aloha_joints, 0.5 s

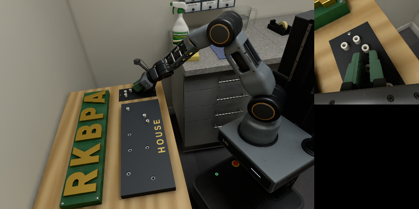R joints 60 31 107 -62 -19 -132, 398 -482 886, 62 -51 -59, -63 -77 0, 13. Torso joints 406. Base. Camera 654 380 1523, -29 -70 -65, -89 45 -9
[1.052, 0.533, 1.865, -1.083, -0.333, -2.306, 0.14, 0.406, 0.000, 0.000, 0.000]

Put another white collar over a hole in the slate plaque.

[0.995, 0.401, 1.922, -1.322, -0.321, -2.071, 0.00, 0.406, 0.000, 0.000, 0.000]
